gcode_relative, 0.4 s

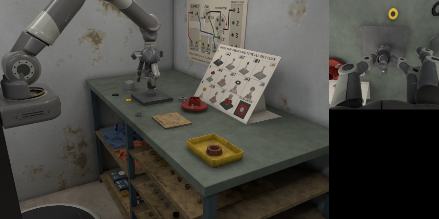R 653 129 93, 0 0 -100, 7 100 0, 33, tips 0 -31 175, 30 95 176, 0 25 178, -30 108 171. Base. Camera -48 -1168 484, 48 80 -35, 85 -52 -1

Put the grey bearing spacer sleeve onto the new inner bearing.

G91 G1 X0.0 Y0.2 Z-4.9 A0.0 B0.0 C0.0 S17.9
M100 (thumb) 0.0 -3.8 2.4
M100 (index) 0.0 2.1 -1.0
M100 (middle) 0.0 5.9 2.7
M100 (ring) 0.0 1.1 -0.8
